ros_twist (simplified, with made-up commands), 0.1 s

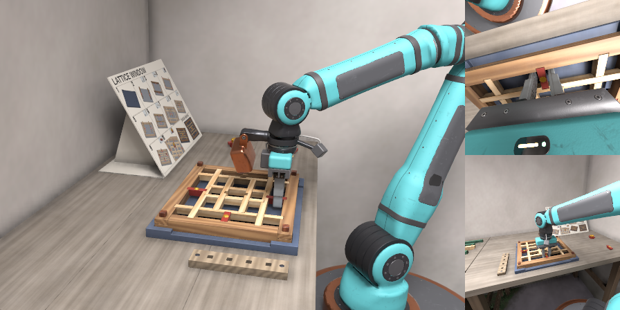R 344 124 834, 0 0 -100, 11 99 0, 23. Camera 398 1089 1264, 5 -95 -32, -100 -7 4

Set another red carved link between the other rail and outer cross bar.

twist: {linear: {x: 0.007, y: -0.002, z: 0.000}, angular: {x: 0.00, y: 0.00, z: 0.00}}
gripper: {position: 0.023}
